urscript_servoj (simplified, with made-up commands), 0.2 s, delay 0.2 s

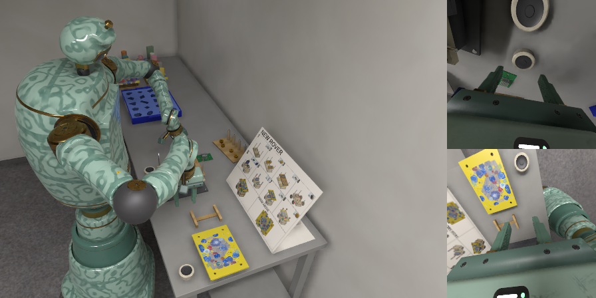R joints 106 59 -110 132 112 -92 0, 356 -233 217, 2 1 -100, -98 -18 -2, 45. L joints 68 57 -103 125 63 -89 134, 370 260 60, 28 13 -95, -43 90 -1, 74. Torso joints 366. Base. Camera 326 -1008 1008, 15 79 -59, 99 -14 6
right: servoj([1.8434, 1.0251, -1.9250, 2.3008, 1.9631, -1.6078, 0.0023])
right: rq_move(150)
left: servoj([1.1872, 0.9865, -1.8045, 2.1808, 1.0980, -1.5594, 2.3364])
left: rq_move(84)
set_torso([0.366])
set_base([0.000, 0.000, 0.0000])

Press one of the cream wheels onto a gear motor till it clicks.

right: servoj([1.9088, 1.2061, -1.9826, 2.2398, 1.9959, -1.6348, 0.4877])
left: servoj([1.1874, 0.9861, -1.8046, 2.1807, 1.0987, -1.5605, 2.3369])
set_base([0.000, 0.000, -0.0001])
